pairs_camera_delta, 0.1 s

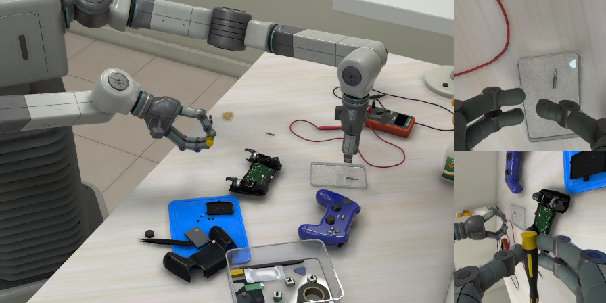R -46 -33 1439, 86 43 28, -51 69 51, 10, tips 0 -13 144, 12 13 146, -12 14 146. L 292 11 1522, 2 81 59, -25 58 -78, 10, tips 0 14 129, 12 -13 131, -12 -13 131. Camera 1738, 1 -79 -62

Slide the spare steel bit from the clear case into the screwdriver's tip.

R: position x=+0 y=+0 z=+0 grip=-10 thumb thumb_x=+0 thumb_y=+28 thumb_z=-16 index index_x=+0 index_y=-24 index_z=-12 middle middle_x=+0 middle_y=-26 middle_z=-13 | L: position x=+2 y=+2 z=-1 rotation rx=-0.9 ry=-16.9 rz=-12.7 grip=+1 thumb thumb_x=+0 thumb_y=+0 thumb_z=+1 index index_x=+0 index_y=+0 index_z=+0 middle middle_x=+0 middle_y=+0 middle_z=+0
